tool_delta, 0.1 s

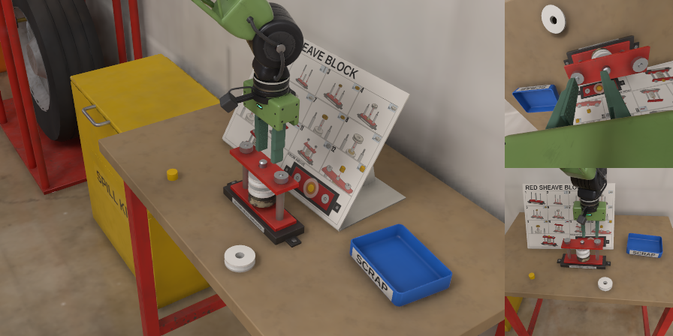R 36 690 1043, 0 100 1, -56 -1 83, 39. Base. Camera 857, 0 57 82, 100 -1 0

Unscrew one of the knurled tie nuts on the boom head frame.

R492476524500500513500 B500500500
